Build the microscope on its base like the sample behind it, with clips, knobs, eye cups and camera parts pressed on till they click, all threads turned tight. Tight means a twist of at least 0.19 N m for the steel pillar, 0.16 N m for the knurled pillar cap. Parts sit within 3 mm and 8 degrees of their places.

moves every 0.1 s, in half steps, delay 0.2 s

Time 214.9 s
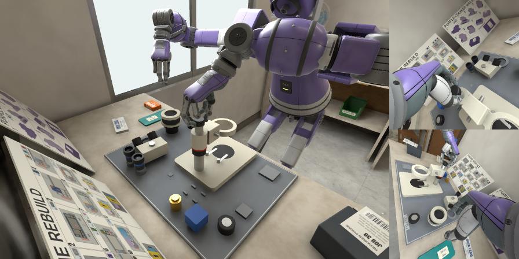C533 R470572452500600501490501401054t515513625i523582625m506581625r490540566e493552539 L501574374501600500598499522024t517472624i524434625m506432624r490459559e595530352

L497498497501598503500r500499498
L497498497501602503500e459550512
L497498497502604501500
L496498499502606501500
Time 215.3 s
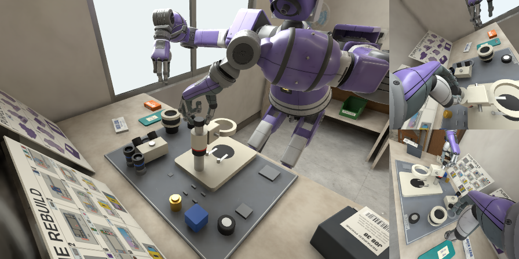C533 R470571452499600501490501401054t515513625i523582625m506581625r490540566e493551539 L501574374501600499587498450024t516473624i524434625m506433624r490458556e592539352

L496498499502608501500t498487496i499505498m500505498r500499500
L496498500502596501500t499496499i500502499m500502499r500499500
L496498500502572501500t500501500i500499500m500499500r500501500
L497498501500510500500t499502500m500499500r500501500
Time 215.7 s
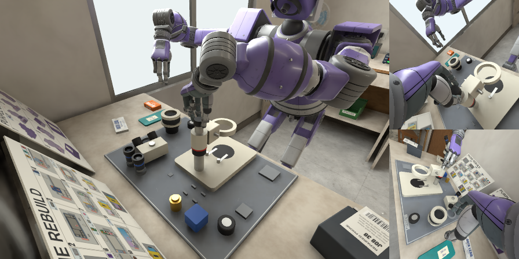C533 R470572452499600501490501401054t515513625i523582625m506581625r490540566e493551539 L501574374501600499529499404025t517473624i524433625m506432624r490457556e574541363

L497498501500450500500t499502500i500499500m500498500e554506457
L500500500499410502500t499501500i500498500m500497500
L502500501500398500500t500502500i500497500
L502498501502396501500m500499500
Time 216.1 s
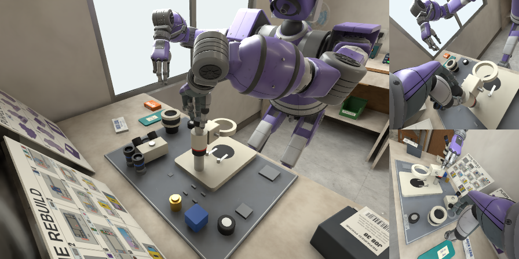C533 R470572451500600501490501401054t515513625i523582625m506581625r490540566e493552539 L501574374501600498552498415030t517476624i524431625m506430624r490458556e580541358

L499500502501398503500t500502500r500500502
L499500502501402503500t499501500i499499500m500500501r500501505e548468482
L501500503501402503500t499501500i499499500m500499501r500501505
L501498503502400501500r500501506e501480503
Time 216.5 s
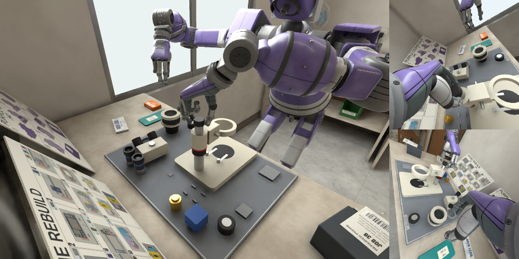C533 R470572452500600501490501401054t515513625i523582625m506581625r490540566e493552539 L501574374501600499597499474034t516478624i524429625m506429624r490458558e594538351

L499500502502396501500t499501500i500499500r500501505
L498500499500390500500
L498498499500388500500t499499500r500500502
L498498499500388500500t500495500i500504500m500505500e426472546
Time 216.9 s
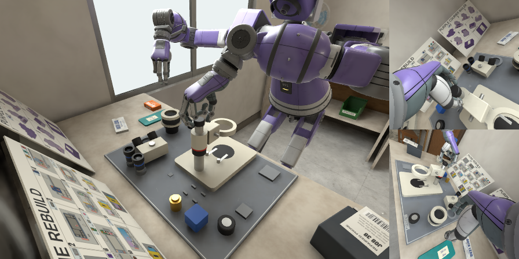C533 R470572451500600501490501401054t515513625i523582625m506581625r490540566e493552539 L501574374501600501587499549036t515479624i523428625m506428625r490460565e591533353

L498500499500388500500
L500500500498398499500t500495500i500504500m500505500e424474560
L501502503499410497500t500498500i500499500m501500500e438456564
L500498500499436497500t501491498i500503500m500503499r500500499e460456551
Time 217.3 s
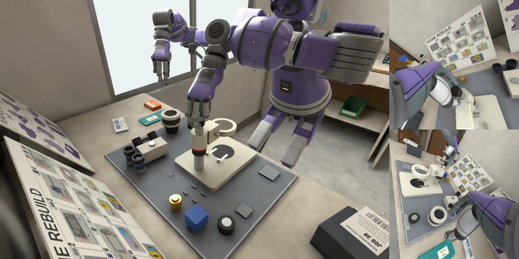C533 R470572452500600501490501401054t515513625i523582625m506581625r490540566e493552539 L501574374499600501525499597028t515475625i523432625m506432625r490459566e575528364

L500498500500472500500t502483495i499507498m500508497r500500497
L500500500500494500500t503480494i499509498m499510496
Lm499510496r500500497
Lt502486497i499506499m500508498r500500497
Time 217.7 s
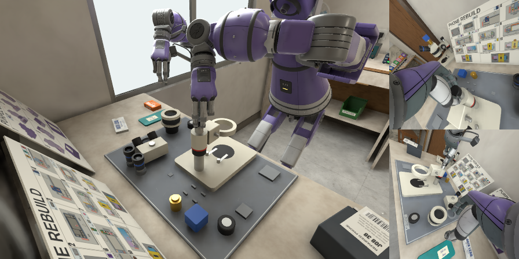C533 R470572452500600501490501401054t515513625i523582625m506581625r490540566e493551539 L501574374499600500496500600025t515473624i523433625m506432625r490459563e570522371

L501498498500520500500
L501500498500552500500r500500497
L500500500500582500500m500508497e560494453
L500500500500600500500t501486496m500507497r500499497
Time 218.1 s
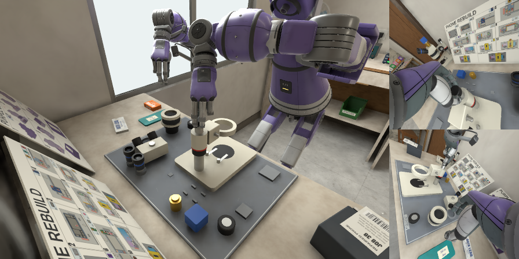C533 R470572452500600501490501401054t515513625i523582625m506581625r490540566e493551539 L501574374500600500514500599025t516474624i523433625m506433625r490459560e573522367

L500500500500610500500
L500500500503612499500e576526448
L500500500503608499500t500485496r500499499
L500500500502604501500t500484495i500507498m500508497e550530470
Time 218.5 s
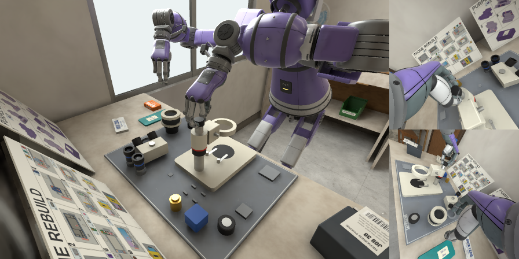C533 R470571451500600501490501401054t515513625i523582625m506581625r490540566e493552539 L501574374501600500580499560025t516473624i523433625m506433625r490458557e589525356

L500500500501602503500t500483495
L498500499501598503500i499507498r499499499
L498500499500594500500t500482495m499509497
L497498501500596500500e460552510
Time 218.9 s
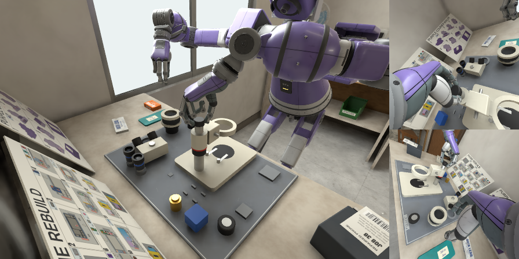C533 R470572451500600501490501401054t515513625i523582625m506581625r490540566e493551539 L501574374501600500599499488025t516473624i524434625m506433625r490457556e596533351

L498500499500600500500t500481495i499507498
L498500499500604500500
L497500501500608500500t499485496i499506499m500507498
L497500501500600500500t499495499i499503500m500503499
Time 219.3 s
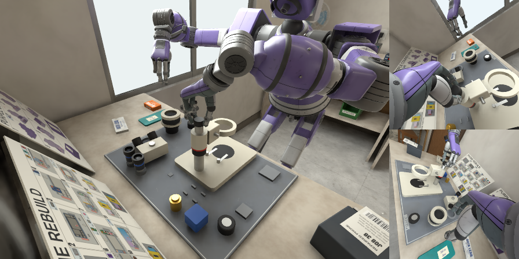C533 R470571451499600501490501401054t515513625i523582625m506581625r490540566e493551539 L501574374500600500565500424024t517473624i524433625m505434625r489457556e585541355

L499498502498582499500t499501500i499500500m500500499
L499500502498522499500t499502500i500499500m500499500
L499500502499458497500t498502500m500498500e542504465
L503500499499416497500t499501499i500498499m500497500
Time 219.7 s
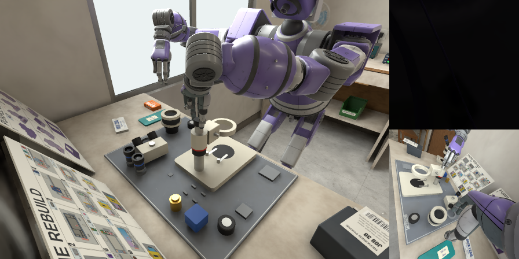C533 R470572452500600501490501401054t515513625i523582625m506581625r490540566e493551539 L500574374499600500520500402028t517476625i523432626m505433625r489457556e571540365

L504500500499400497500t500503500i500496500m500496500
L502500501500394500500e588490451
L499500502500398500500t500502500i500498500m500498500r500501502
L501500503500400500500t499500500m500499500r500501505
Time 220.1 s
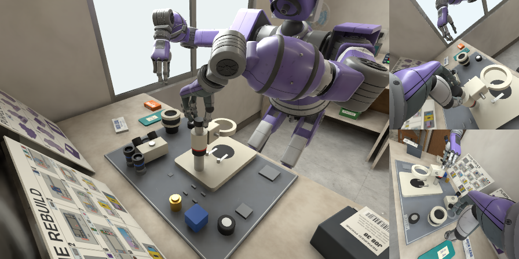C533 R470572452500600501490501401054t515513625i523582625m506581625r490540566e493552539 L501574374501600499578499438035t516479625i524428625m505429625r489457556e589540353

L501500503499400502500t499500500m501499500
L500500500499402502500r501501505
L500500500502398501500r501501505e481480510
L497498501502394501500
